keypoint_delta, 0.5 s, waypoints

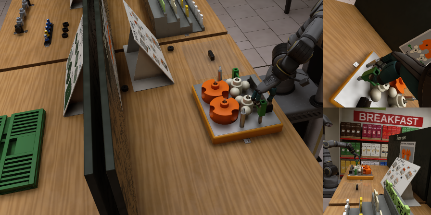R 300 803 876, 0 100 2, -98 1 -18, 16, tips 13 24 105, 18 53 105, 4 54 105. Base. Camera 949, -5 67 74, 100 8 0

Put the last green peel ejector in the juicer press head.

R500530500485501498515501503t501511497i500493498m500496499 B500500500
